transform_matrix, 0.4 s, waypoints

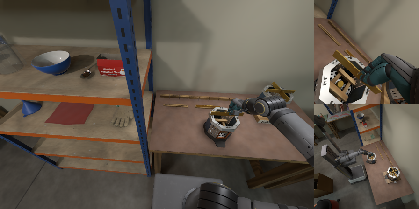R 453 -169 172, 7 2 -100, 100 1 7, 0, tips 13 32 104, 18 43 106, 3 44 105. Base. Camera 18 165 668, 68 6 -73, 9 -100 0
matrix: -0.012 0.997 0.070 0.453 1.000 0.010 0.024 -0.169 0.023 0.071 -0.997 0.172; gripper: 0.000; thumb: 0.013 0.032 0.104; index: 0.018 0.043 0.106; middle: 0.003 0.044 0.105
base: 0.000 0.000 0.000

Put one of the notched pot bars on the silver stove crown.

matrix: -0.015 0.996 0.084 0.454 0.999 0.012 0.043 -0.169 0.042 0.085 -0.996 0.168; thumb: 0.014 0.041 0.101; index: 0.017 0.036 0.103; middle: 0.003 0.041 0.104
